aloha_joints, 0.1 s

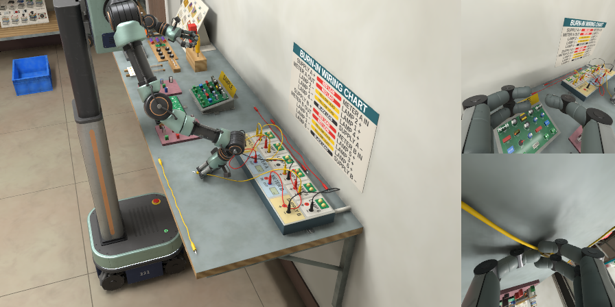R joints 5 30 56 47 -99 139, 281 -407 4, -44 39 -81, -87 -41 27, 0, tips 0 -6 126, 12 8 128, -12 1 126. L joints -32 21 139 48 -38 60, 422 148 323, 77 -54 -33, -57 -82 0, 18, tips 0 18 130, 12 -17 130, -12 -17 130. Torso joints 870. Base. Camera -113 -1856 1197, 27 76 -59, 94 -33 0
[-0.555, 0.367, 2.421, 0.837, -0.669, 1.040, 0.14, 0.000, 0.018, 0.130, 0.012, -0.017, 0.130, -0.012, -0.017, 0.130, 0.092, 0.522, 0.974, 0.816, -1.733, 2.433, 0.00, 0.000, -0.006, 0.126, 0.012, 0.008, 0.128, -0.012, 0.001, 0.126, 0.870, 0.000, 0.000, 0.000]

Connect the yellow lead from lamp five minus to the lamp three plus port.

[-0.554, 0.364, 2.421, 0.835, -0.672, 1.039, 0.15, 0.000, 0.019, 0.129, 0.012, -0.017, 0.131, -0.012, -0.017, 0.131, 0.085, 0.528, 0.991, 0.825, -1.742, 2.442, 0.00, 0.000, 0.004, 0.119, 0.012, -0.004, 0.123, -0.012, -0.005, 0.124, 0.870, 0.000, 0.000, 0.000]
